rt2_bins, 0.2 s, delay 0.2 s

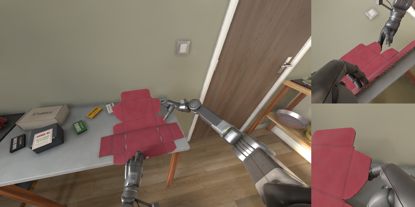R 619 -192 869, 2 75 -67, 97 14 19, 96, tips 15 -11 123, 23 105 124, 6 105 125, -10 40 66, -21 39 60. L 378 -15 792, 77 -20 -61, -58 21 -79, 39, tips 15 -19 124, 24 -72 125, 6 -74 125, -10 -40 66, -21 -39 60. Base. Head -14 37. Camera 96 -21 1390, 75 -19 -63, -24 -97 1

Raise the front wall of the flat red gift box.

0 118 125 133 126 107 148 0 128 128 128 128 128 128 128 128 128 128 128 128 128 128 128 128 128 128 128 128 128 192 128 128 128 128 128 128 128 128 128 128 128 128 128 128 128 128 128 128 128 128
